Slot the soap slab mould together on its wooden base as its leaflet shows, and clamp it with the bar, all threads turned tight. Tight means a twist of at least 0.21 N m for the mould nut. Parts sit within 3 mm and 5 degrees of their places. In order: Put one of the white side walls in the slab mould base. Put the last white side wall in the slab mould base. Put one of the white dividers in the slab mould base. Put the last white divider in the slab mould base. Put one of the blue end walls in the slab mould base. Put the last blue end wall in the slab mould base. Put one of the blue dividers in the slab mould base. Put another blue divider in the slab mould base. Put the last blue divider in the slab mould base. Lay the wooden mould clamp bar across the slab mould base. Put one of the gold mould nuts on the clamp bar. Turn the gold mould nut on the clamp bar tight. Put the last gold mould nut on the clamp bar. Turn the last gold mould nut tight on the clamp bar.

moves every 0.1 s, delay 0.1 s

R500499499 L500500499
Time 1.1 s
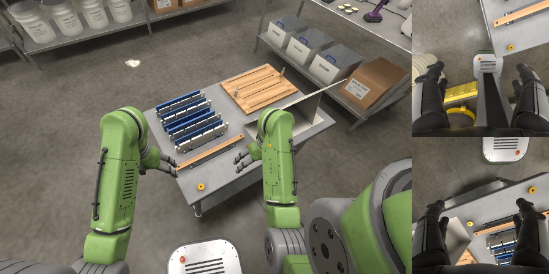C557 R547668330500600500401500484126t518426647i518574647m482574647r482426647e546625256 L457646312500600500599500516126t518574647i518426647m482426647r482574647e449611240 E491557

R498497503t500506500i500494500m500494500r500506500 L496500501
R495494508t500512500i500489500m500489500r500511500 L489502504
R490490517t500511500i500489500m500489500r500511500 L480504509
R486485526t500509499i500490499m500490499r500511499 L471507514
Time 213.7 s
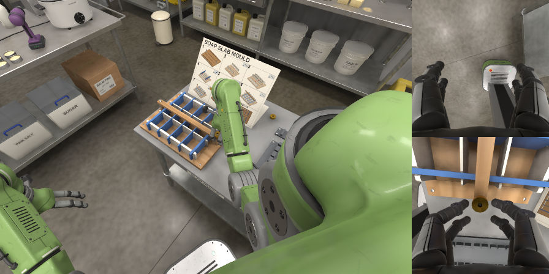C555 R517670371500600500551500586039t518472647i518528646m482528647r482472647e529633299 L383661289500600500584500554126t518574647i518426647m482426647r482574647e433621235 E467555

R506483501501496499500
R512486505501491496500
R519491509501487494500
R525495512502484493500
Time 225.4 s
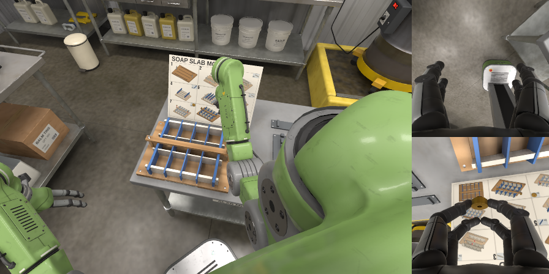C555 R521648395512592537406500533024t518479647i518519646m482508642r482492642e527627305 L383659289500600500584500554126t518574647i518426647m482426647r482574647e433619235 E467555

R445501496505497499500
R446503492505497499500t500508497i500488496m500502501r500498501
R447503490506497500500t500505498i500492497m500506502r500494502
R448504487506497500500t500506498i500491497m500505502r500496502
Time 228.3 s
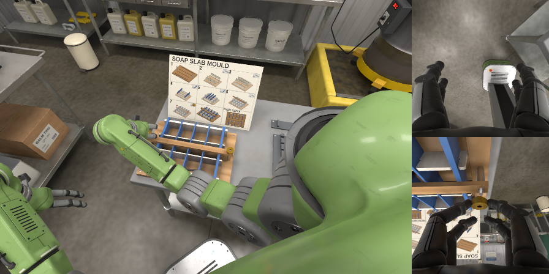C555 R441660372513579560402500521025t518478647i518519647m482515645r482485645e496628294 L383659289500600500584500554126t518574647i518426647m482426647r482574647e433619235 E467555

R499500500
R499502500
R500504500
R501504500
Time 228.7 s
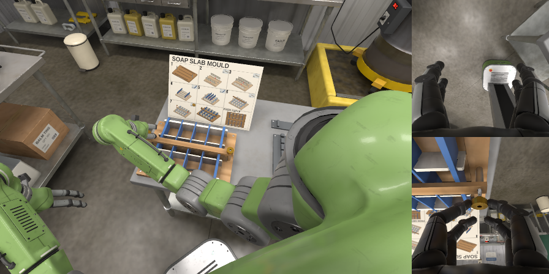C555 R440661372513579560402500521025t518478647i518519647m482515645r482485645e496628294 L383659289500600500584500554126t518574647i518426647m482426647r482574647e434619235 E467555

R502504499
R502504499
R501505499
R501505499
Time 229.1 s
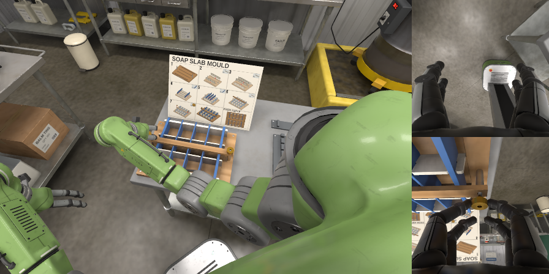C555 R440663372513579560402500521025t518478646i518519647m482515645r482485645e496628294 L383659289500600500584500554126t518574647i518426647m482426647r482574647e433619235 E467555

R501505499
R501504499
hold
R502500499
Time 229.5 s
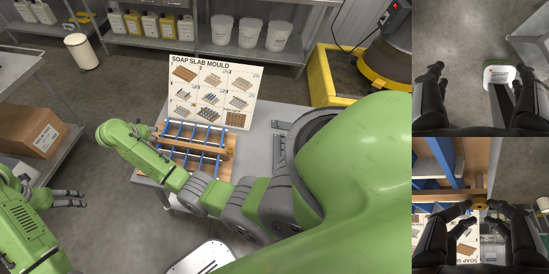C555 R440665372513579560402500521025t518479646i518520647m482515645r482485645e496629294 L383659289500600500584500554126t518574647i518426647m482426647r482574647e433620235 E467555

Ri500491497m500499499r500501499
Rt500504499i500493498
R502499500t500501500i500497499m500499500r500501500
Rt500499500i500501500m500501501r500499501
R502499500500498500500t500498500i500501500m500503501r500497501
R501499500500494500500t500498500i500502500m500503500r500497500
R501499501495484500500t500497500i500502500m500504500r500496500
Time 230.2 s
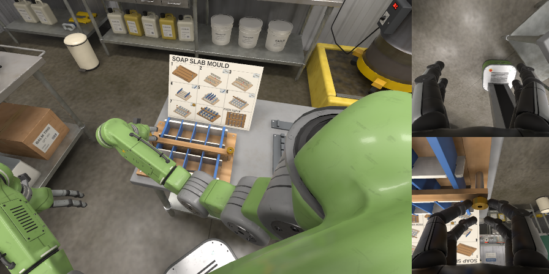C555 R440665373512579560402500519028t518478647i518521647m482515645r482485645e497629294 L383659289500600500584500554126t518574647i518426647m482426647r482574647e434619235 E467555

R500499502489472500500t500495500i500506500m500508501r500492501
R499499502487459499500t500497500m500509501r500491501
R498500502487450497500t500498500m500508501r500492501
R497500501488446495500m500505501
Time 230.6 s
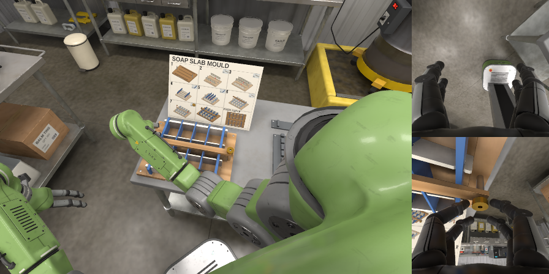C555 R439665373491586550402501480037t518473647i518526647m482522646r482478646e503631295 L383659289500600500584500554126t518574647i518426647m482426647r482574647e434619236 E467555

R496499499489445493500
R495499498491445491500
R495499497493446489500m500501500r500499500
R497500495496446487500
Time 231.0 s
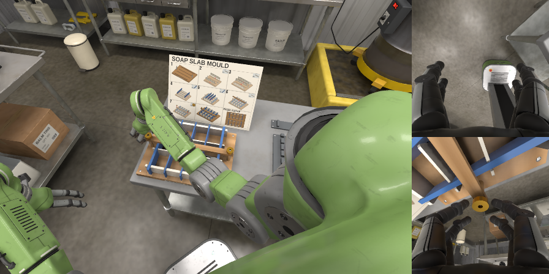C555 R436666372472594518448501415039t518473647i518528647m482527647r482474646e503626305 L383659289500600500584500554126t518574647i518426647m482426647r482574647e433619235 E467555

R498500493499446487500
R499500492501446487500
R501500491504446488500
R503500491506445490500
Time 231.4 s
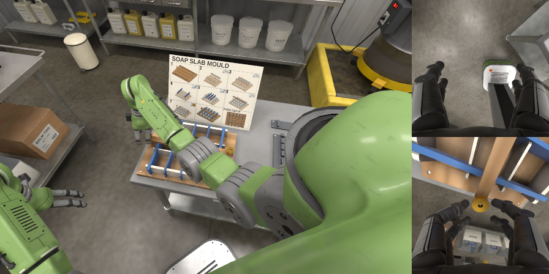C555 R436667369487599497527500404039t518473647i518528647m482527646r482473646e495614313 L383659289500600500584500554126t518574647i518426647m482426647r482574647e434619235 E467555

R506500492506445492500
R507500494504446496500
R509500496502446499500
R509500498500446500500
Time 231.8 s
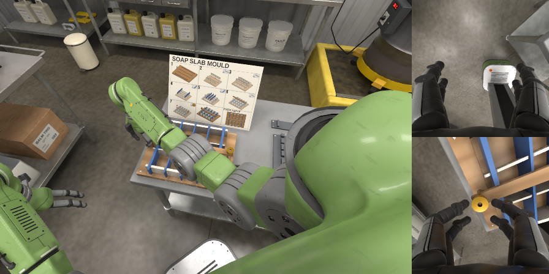C555 R438667366500600500589500454039t518473647i518528647m482527646r482473646e493611312 L383659289500600500584500554126t518574647i518426647m482426647r482574647e434619235 E467555

R509499499500446500500
R509499501500446500500
R509500502500446500500
R508499504500446500500
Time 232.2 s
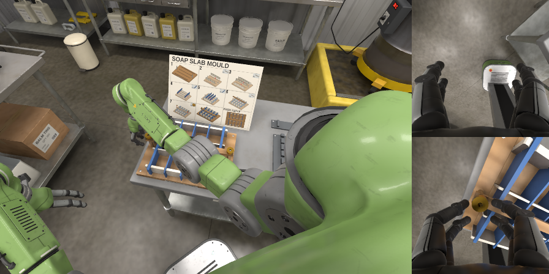C555 R441667366500600500594500534039t518473647i518528647m482527646r482473646e495610310 L383659289500600500584500554126t518574647i518426647m482426647r482574647e433619235 E467555

R507499505500447500500
R505499505500455500500e500487504 Le499501501
R504499504500465500500
R502499502500480500500
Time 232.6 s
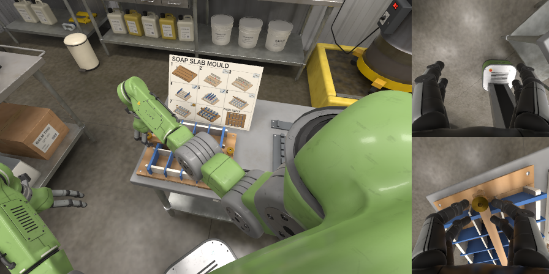C555 R444668368500600500538500592039t518473647i518528647m482527646r482473646e496606311 L383660289500600500584500554126t518574647i518426647m482426647r482574647e433621235 E467555

hold
R501499500
hold
Rt500503500i500496499m500497500r500502500
Rt500505500i500494499m500495500r500504500
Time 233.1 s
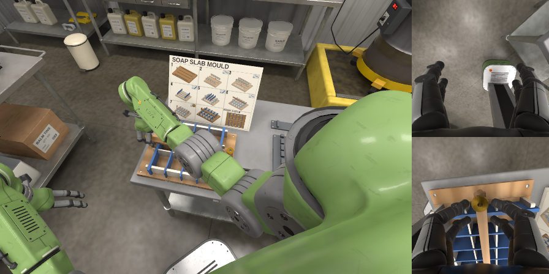C555 R444668369500600500528500596039t518473647i518528647m482527646r482473646e496606311 L383660289500600500584500554126t518574647i518426647m482426647r482574647e433621235 E467555

R501500499500501500500t500505500i500495500
R501500499500504500500t500505500i500496500m500495500r500504500
R500500498500508500500t500505500i500496500m500495500r500504500
R499499496500521500500t501500500i500495500r500504500
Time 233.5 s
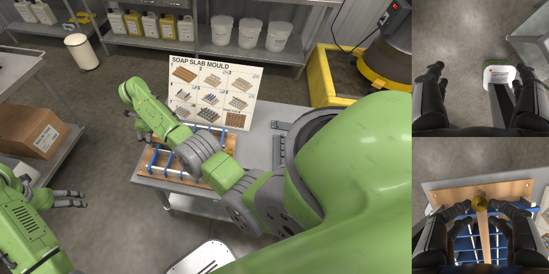C555 R444669368500600500530500595029t518478647i518523646m482522646r482477646e496606311 L383660289500600500584500554126t518574647i518426647m482426647r482574647e433621235 E467555

R498499495500535500500i500500501m500497500r500504500
R497500494500546500500t500507497i500492497m500493497r500507498
R495500494500552500500t500519493i500477490m500478490r500521491
R493499495501556500500t500527488i500465481m500468482r500531483
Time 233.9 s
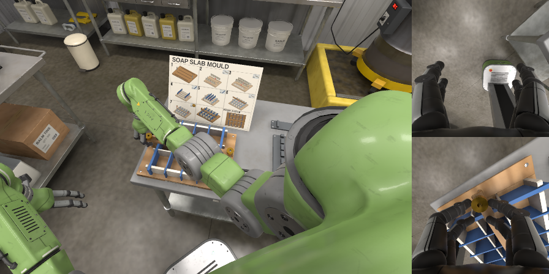C555 R443669367500600500571500571026t519478647i518521647m482518646r482482646e496608311 L383660289500600500584500554126t518574647i518426647m482426647r482574647e433621235 E467555

R493498496501557500500t500527488i500465481m500473485r500527485
R493498498500557501500t500525489i500467483m500483491r500517491
R493498501500556501500t500522491i500471486m500487494r500513494
R493498502500556500500t500519492i500474489m500490496r500510496
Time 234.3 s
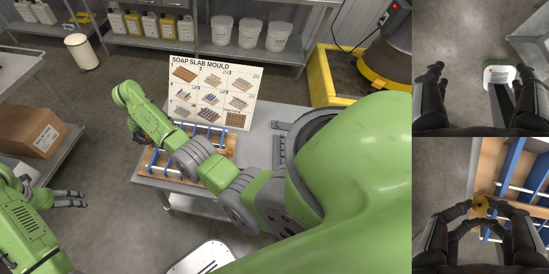C555 R439669365500600500600500493022t519481646i518520646m482504640r482494640e494611310 L383660289500600500584500554126t518574647i518426647m482426647r482574647e434621235 E467555

R494498503500557500500t500517493i500476490m500493497r500508497
R495499505501557500500t500515494i500479492m500495498r500506498
R496499506501556500500t500514495i500481493m500496499r500504499
R498498507500556500500t500513496i500482494m500498500r500503499
